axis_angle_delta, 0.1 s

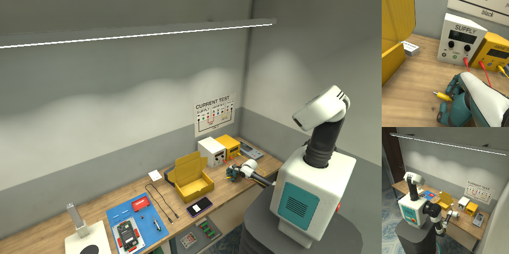R 470 -278 -2, 17 33 -93, 88 -47 -1, 12, tips 17 28 107, 17 66 108, 6 43 74, -10 40 66, -21 39 60. Base. Camera -76 586 999, 63 -60 -50, -70 -71 -4

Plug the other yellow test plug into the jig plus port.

position: 0.0 0.0 -0.4; rotation: -0.60 -0.71 -0.37 0.1; gripper: 1.2; thumb: 0.0 -0.1 0.0; index: 0.0 0.0 0.0; middle: 0.0 0.0 0.0; ring: 0.0 0.0 0.0; little: 0.0 0.0 0.0
base: 0.0 0.0 0.0
